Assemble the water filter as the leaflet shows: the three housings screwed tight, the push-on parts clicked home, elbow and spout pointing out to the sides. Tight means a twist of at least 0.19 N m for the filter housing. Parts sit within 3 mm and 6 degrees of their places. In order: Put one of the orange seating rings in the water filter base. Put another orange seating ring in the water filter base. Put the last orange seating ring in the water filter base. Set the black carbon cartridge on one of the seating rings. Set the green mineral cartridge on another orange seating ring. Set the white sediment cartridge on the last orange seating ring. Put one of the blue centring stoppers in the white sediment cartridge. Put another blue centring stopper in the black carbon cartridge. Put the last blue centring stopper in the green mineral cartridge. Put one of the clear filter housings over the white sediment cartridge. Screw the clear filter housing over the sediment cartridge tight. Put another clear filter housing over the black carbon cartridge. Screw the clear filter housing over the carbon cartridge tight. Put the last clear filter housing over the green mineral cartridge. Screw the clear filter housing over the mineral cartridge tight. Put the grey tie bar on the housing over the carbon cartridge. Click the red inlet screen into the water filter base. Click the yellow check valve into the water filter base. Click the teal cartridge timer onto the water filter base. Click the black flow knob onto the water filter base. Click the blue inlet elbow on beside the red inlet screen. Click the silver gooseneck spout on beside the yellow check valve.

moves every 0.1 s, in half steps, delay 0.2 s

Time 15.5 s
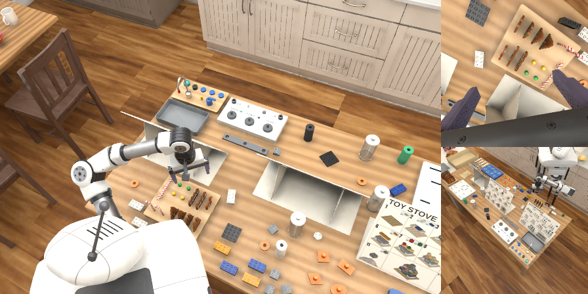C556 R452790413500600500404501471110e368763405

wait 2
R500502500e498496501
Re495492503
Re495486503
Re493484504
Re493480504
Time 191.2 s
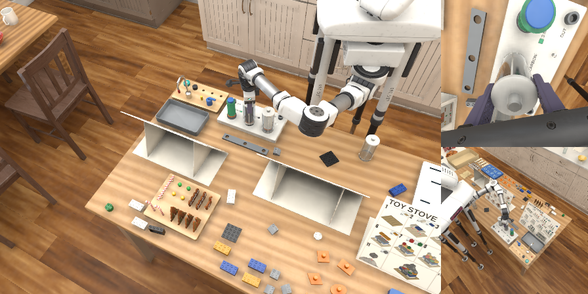C556 R509822518500600500496500600055e563759445

hold
R500502500500544500500
R500502500500588500500
R500502500500610500500
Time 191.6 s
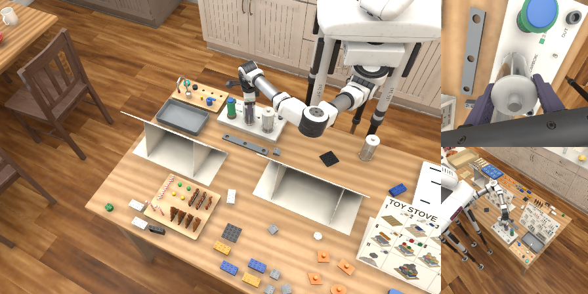C556 R509823518500600500496500600055e562760445

R500502500500614500500
R500502500500614500500
R500502500500614500500
R500502500500614500500
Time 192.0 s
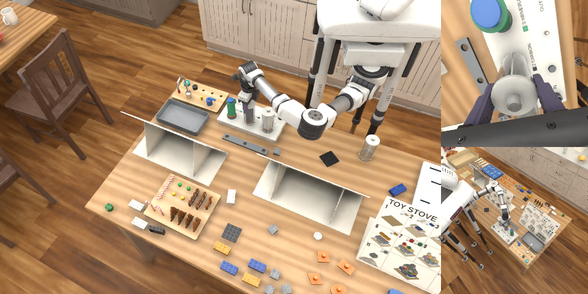C556 R509823518500600500568500573055e562764445

R498502499500612500500e497526497
R498502499500612500500
R498502499500612500500
R498502499498612499500
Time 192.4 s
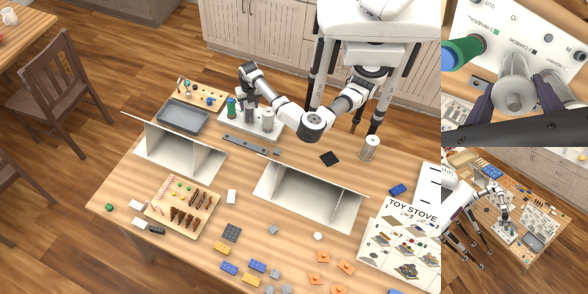C556 R509823518500600500599500512055e561767444

R498502499498612499500
R498502499498612499500
R498502499498612499500
R498502499498612499500
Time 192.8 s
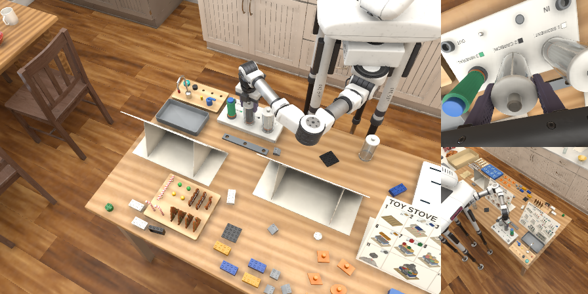C556 R509823518499600500578500437055e561771444

R498502501498612499500
R498502501498612499500
R498502501498612499500
R498502501498612499500
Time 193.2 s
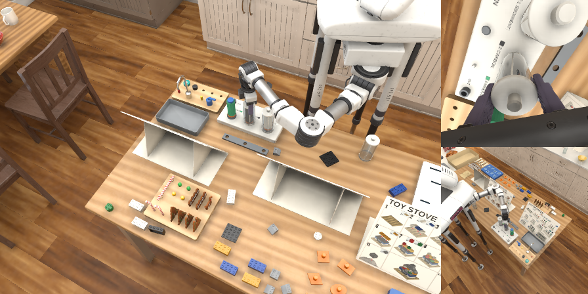C556 R509823518499600500509500400055e560773444

R499500502498606499500
R499500502498568499500e494512505
R498500501498528499500
hold
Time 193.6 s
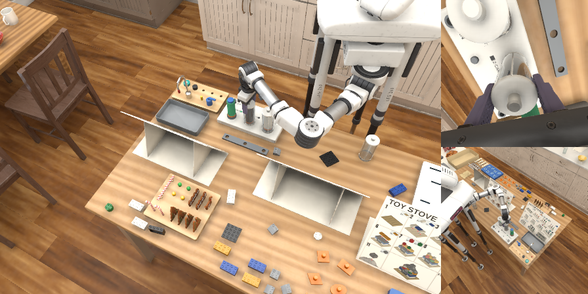C556 R509823518499600501430500428055e560776444

hold
R500500500498498501510
R500500500498496501500
hold
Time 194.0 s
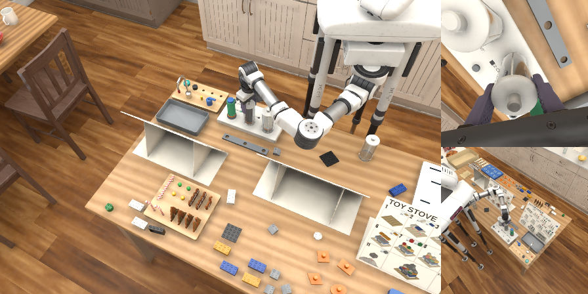C556 R509824518499600501427500432055e560776444

R500500500498488501500
R500500500498452499500
R500500500498412499500
R498498499499390502500
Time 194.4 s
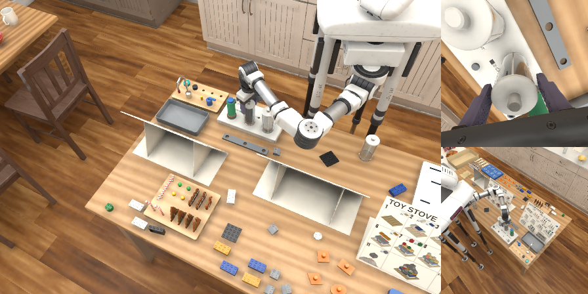C556 R509824518499600500437500422065e560776444

R499498498499384502500
R501500498500384500500
R501500498500386500500
R500500500500386500500e502492499
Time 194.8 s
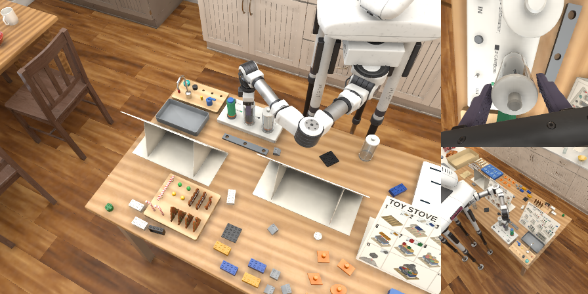C556 R509823518499600499512499401065e560773444

R500500500500384500500
R500500500500384500500
R500500500499386502500
R502500501499386502500e502490499
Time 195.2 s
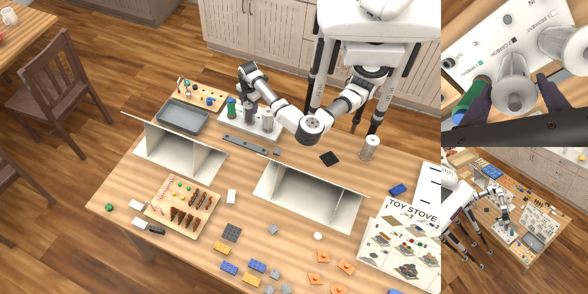C556 R509823518500600499581499442065e560770445

R502500501500386500500
R500500500502384501500
R500500500499384502500
R500500500499386502500
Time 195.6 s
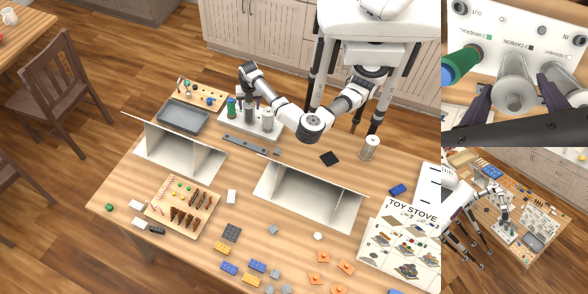C556 R509823518501600499600500509065e561768445

R502500501500386500500
R500500500502386501500
R500500500502386501500e504486501
R500500500500386500500
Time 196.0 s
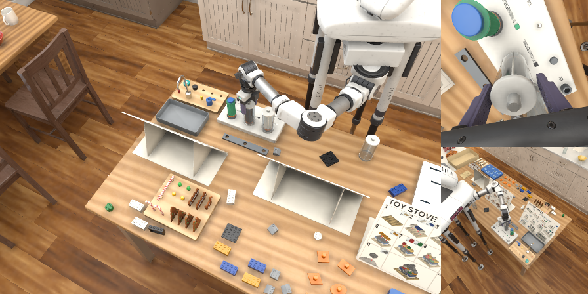C556 R510823518500600500561500579065e562764445

R500500500500384500500
R499498502499384502500
R499500502499386502500
R499500502500386500500e503480505
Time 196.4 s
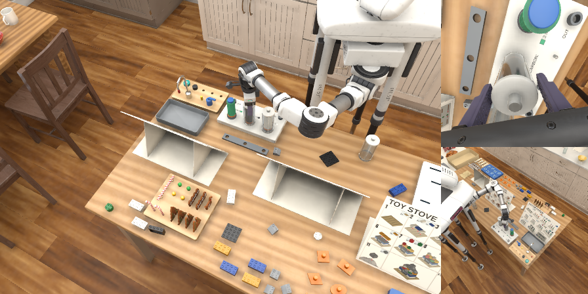C556 R509823518500600500474500596065e563759445

R500500500500392500481
R500500500500430500500
R500500500500470500500
hold
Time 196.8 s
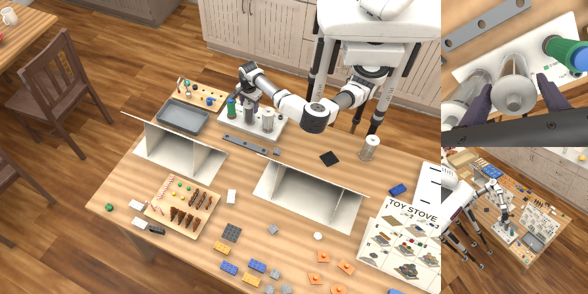C556 R509823518499600500419499559065e563755446

R500500500500506500500
R500500500500546500500
R500500500500588500500
R500500500500610500500
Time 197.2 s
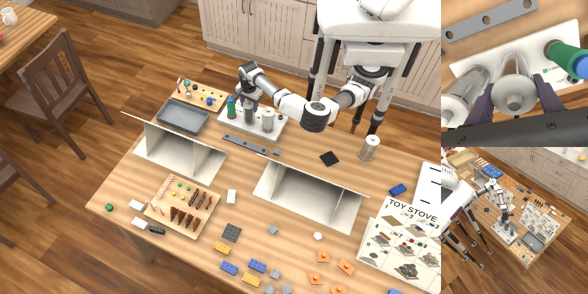C556 R509823518499600500423499564056e563755446

R500500500500616500500
R500500500500616500500
R500500500500616500500
R500500500500618500500
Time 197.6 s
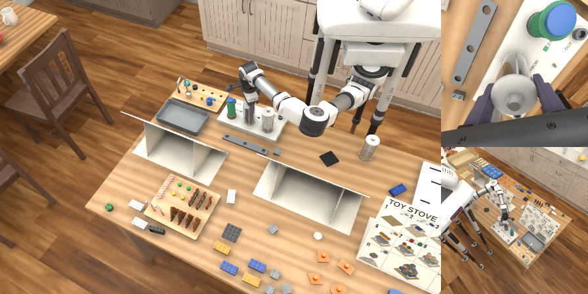C556 R509824518499600500483500599056e563759445

R500500500499618498500
R500500500498616499500
R500500500498616499500
R500500500498616499500
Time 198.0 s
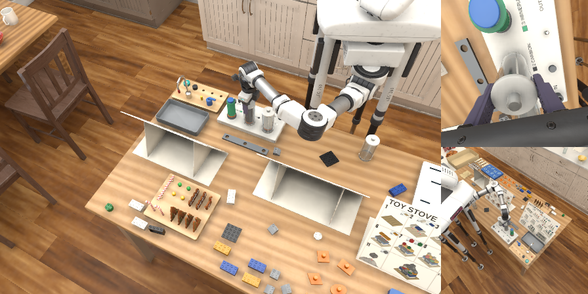C556 R509824518500600500569500572056e562764444

R500500500498616499500
R500500500498618499500e493524502
R500500500498618499500
R500500500498616499500
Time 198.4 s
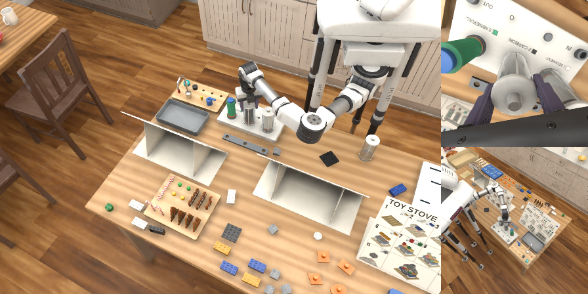C556 R509824518500600500600500498056e561769444

R500500500498616499500
R500500500498616499500
R500500500498616499500
R500500500498618499500
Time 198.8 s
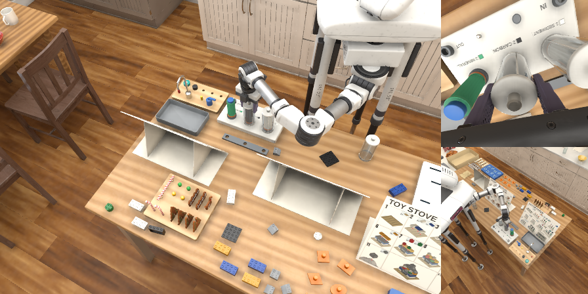C556 R509824518499600500573500432056e561771444

R500500500498618499500
R500500500498616499500
R500500500498616499500
R500500500498616499500
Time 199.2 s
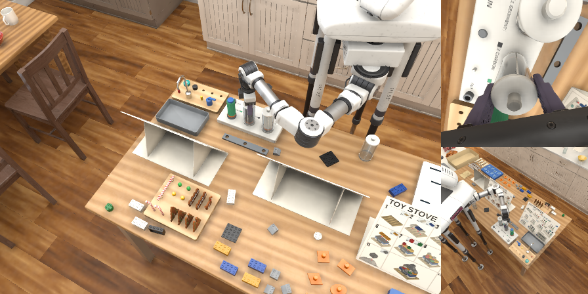C556 R509824518499600500488500401056e560774444

R500500500498610499500
R500500500498570499500
R500500500498528499500
hold
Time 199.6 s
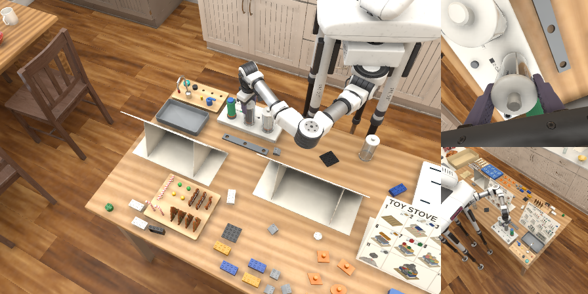C556 R509824518499600500428500430056e560775444

hold
R500500500498498499510
R500498500
R500498500498498499500
R500498500498490499500
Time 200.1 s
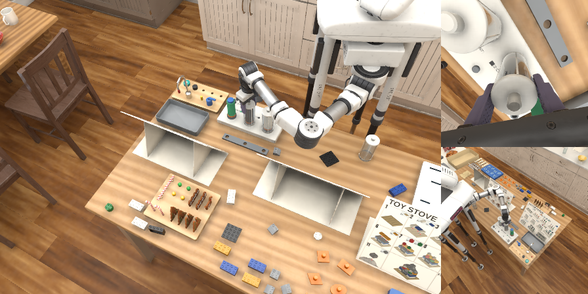C556 R509824518499600500425500434056e560775444

R500500500498452499500e497500503
R501500498499410502500
R501500498499390502500
R501500498500386500500
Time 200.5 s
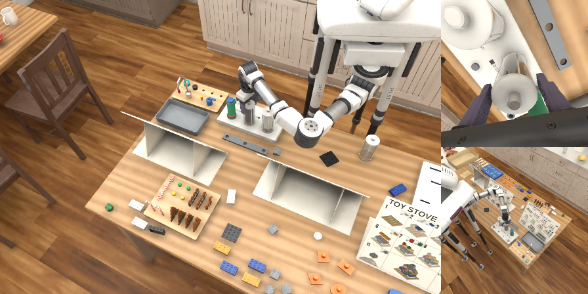C556 R509824518500600500442499419066e560775444

R500500500500384500500
R500500500500384500500e499492502
R500500500500384500500
R500500500502384501500
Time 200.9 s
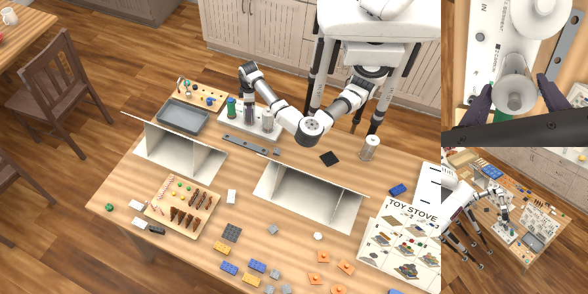C556 R509824518499600499520499402066e560772445

R501500498499384502500
R501500498500386500500e502490499
R500500500500386500500
R500500500500384500500
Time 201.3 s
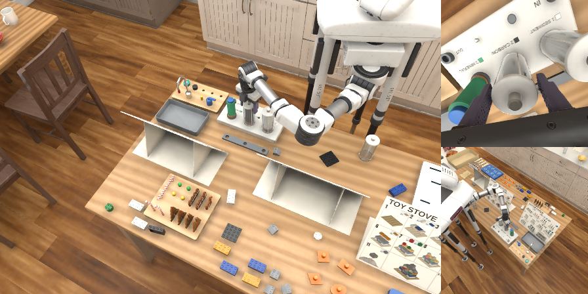C556 R509824518500600499586500448066e561770444

R502500501499384502500
R502500501499384502500
R500500500501384502500e505490497
R500500500502384501500
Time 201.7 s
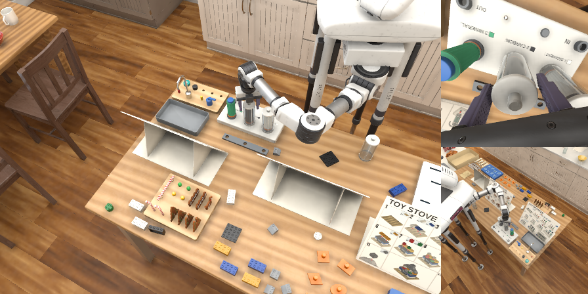C556 R509824518500600499598500518066e561767445

R500500500500386500500
R500500500500386500500
R499500502499384502500
R500498500500384500500
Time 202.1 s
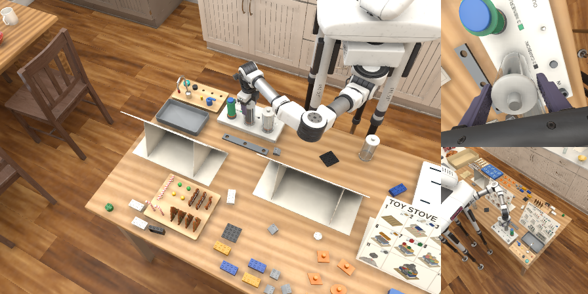C556 R509824518500600500554500584066e562764445

R499498502500386500500
R499500502500386500500e503482503
R499500502499384502500
R500500500499392502480
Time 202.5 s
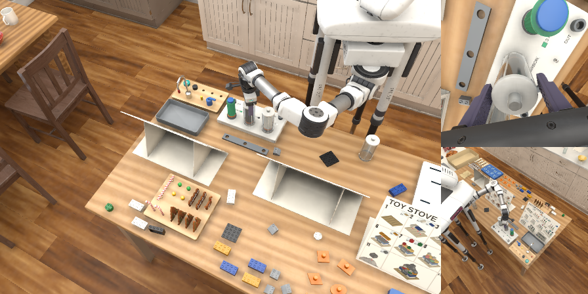C556 R509824518500600500475500597066e563759445

R500500500500430500500
R500500500500470500500
R500500500500492500500
R500500500500504500500
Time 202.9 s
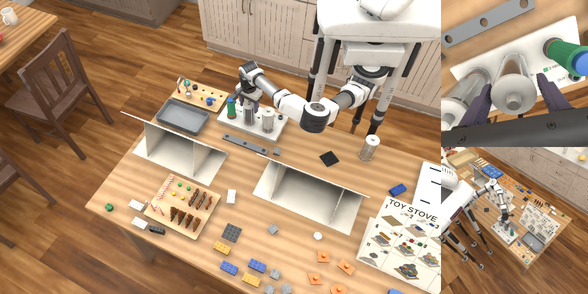C556 R509824518499600500418500558066e563755446

R500500500500544500500
R500500500500588500500
R500500500501612498500
R500500500501618498500
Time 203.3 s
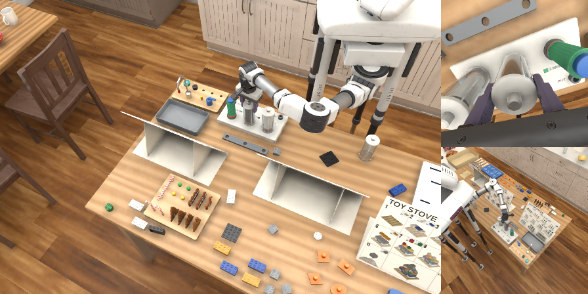C556 R509824518499600500423500564055e563755446

R500500500501618498500
R500500500501616498500
R500500500501616498500
R500500500499616498500
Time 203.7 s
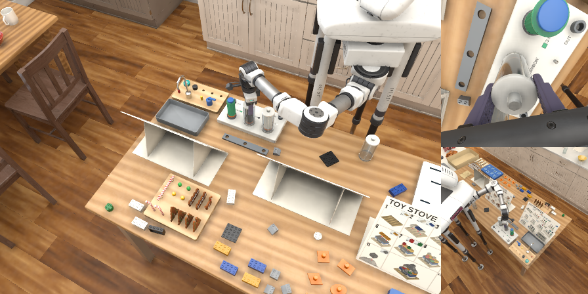C556 R509824518499600500494500600055e563760445

R500500500499616498500
R501500498499616498500
R501500498499618498500
R501500498499618498500
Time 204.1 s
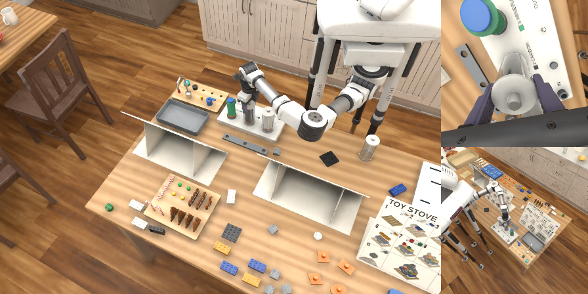C556 R509824518499600500576500565055e562766444

R500500500498616499500
R500500500498616499500e493520504
R500500500498616499500
R500500500498616499500
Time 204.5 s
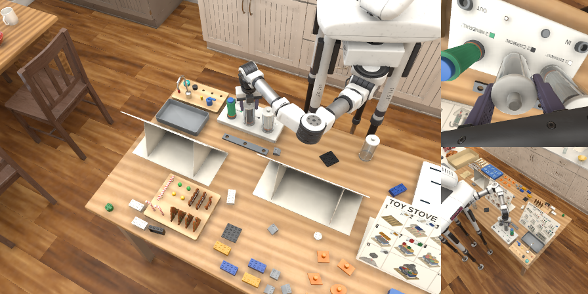C556 R509824518500600500599500487055e561770444

R500502500498618499500
R498502499498618499500
R500502500498616499500
R500502500498616499500
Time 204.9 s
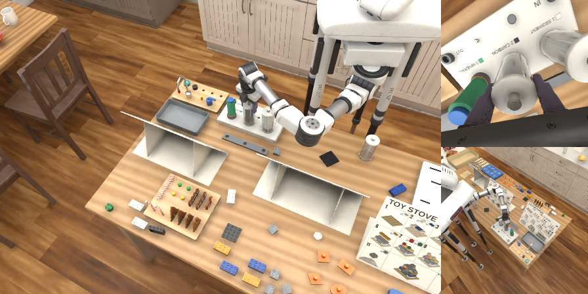C556 R509824518500600500557500418055e561773444

R500502500498616499500
R500502500498616499500
R500502500498618499500
R500502500498610499500
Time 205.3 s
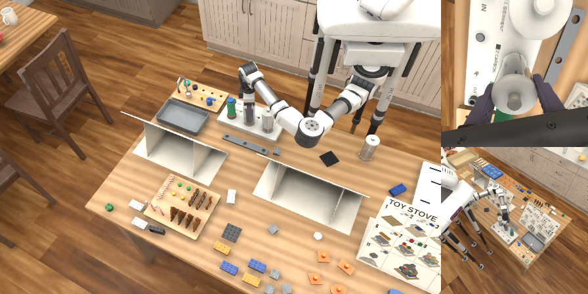C556 R509824518500600500488500401055e560774444

R500500500498570501500
R500500500498528501500
hold
hold
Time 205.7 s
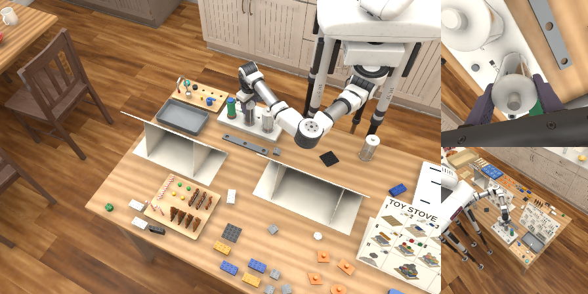C556 R509824518500600500425500434055e560775444

R500498500498498501510
hold
R500498500498498501500
R500498500498490501500e497504503
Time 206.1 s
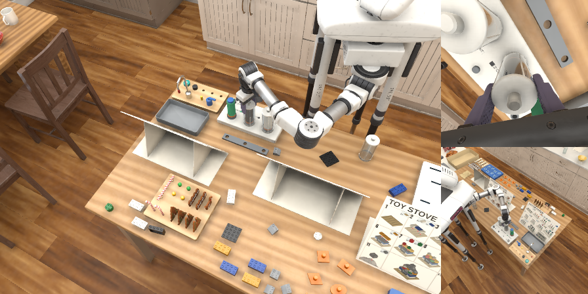C556 R509824518500600500425500434055e560775444

R498498499498454501500
R498500499500414500500
R501500498500392500500
R501500498500388500500
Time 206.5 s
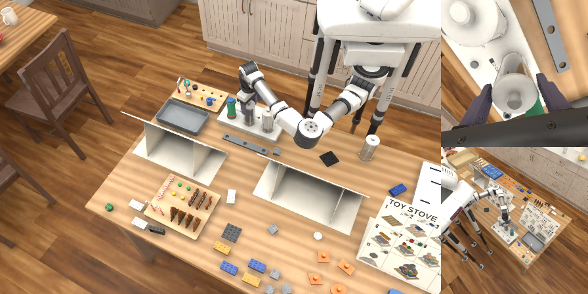C556 R509824518499600499441499419065e560776444

R500500500500390500500
R500500500500390500500e499492502
R501500498499388502500
R501500498499388502500
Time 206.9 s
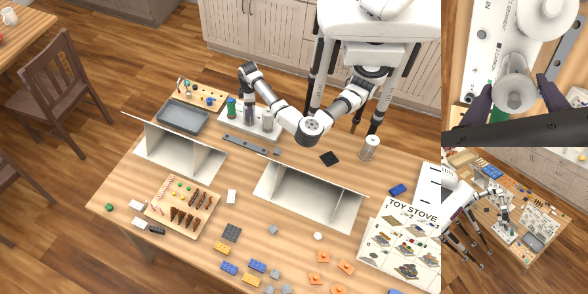C556 R509824518500600499525499403065e560773445

R500500500500390500500
R500500500502390501500e502492499
R500500500500388500500
R502500499500388500500
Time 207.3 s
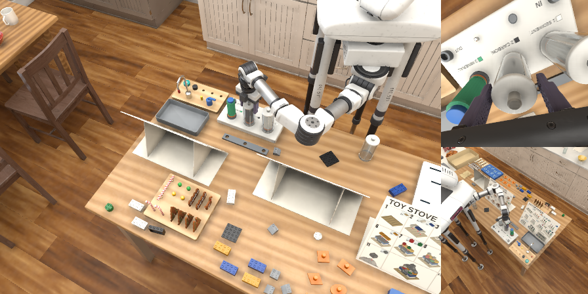C556 R509824518500600499581499442065e560771445

R502500501500390500500
R500500500499390502500e502490501
R500498500499388502500
R500500500499388502500
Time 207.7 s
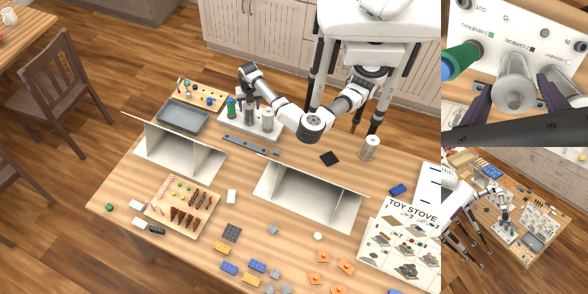C556 R509824518500600500599500517065e561768444

R500500500502390501500
R501500502502390501500
R500500500500388500500
R499500502500388500500
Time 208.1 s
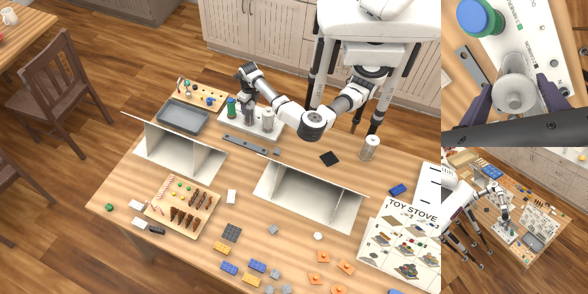C556 R509824518500600500557500582065e562765445

R499500502500390500500e501484504
R500500500499390502500
R500500500499390502500
R500498500500388500500
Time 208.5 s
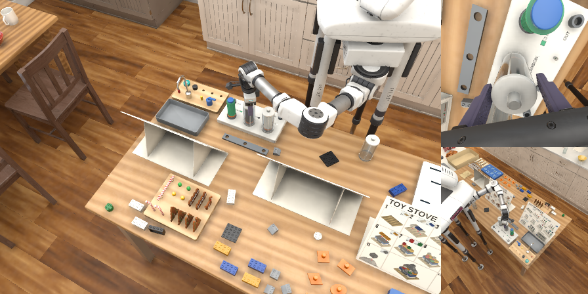C556 R509824518500600500471500596065e562760445

R500500500500388500500
R498500499500388500500
R499500502500390500500e502478507
R499500502500396500481
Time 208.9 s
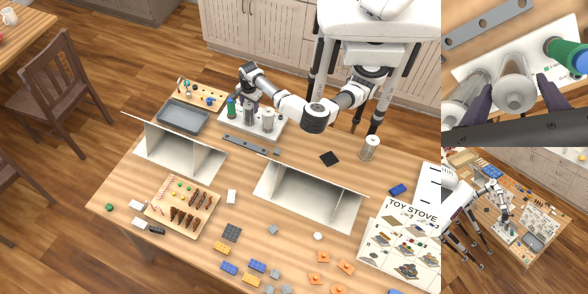C556 R509824518499600500416499555065e563755446

R500500500499432502500
R501500498500472500500
R500500500500494500500
R500500500500504500500
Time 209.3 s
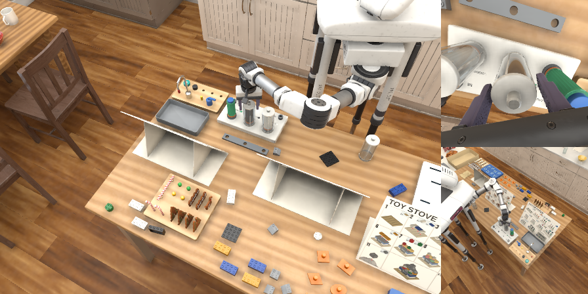C556 R509824518499600500400499498065e564751448

R500500500500542500500
R500500500500584500500
R500502500500608500500
R500502500500612500500
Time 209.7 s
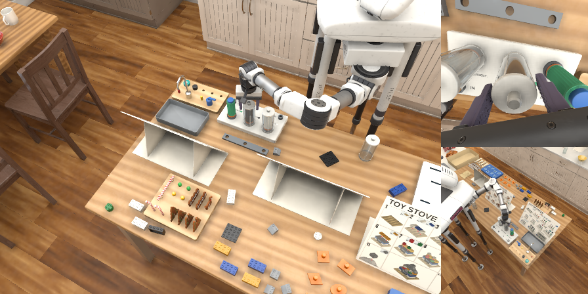C556 R509824518499600500401499517056e564752447

R500502500500612500500
R500502500500612500500
R500502500501612498500
R500502500501612498500
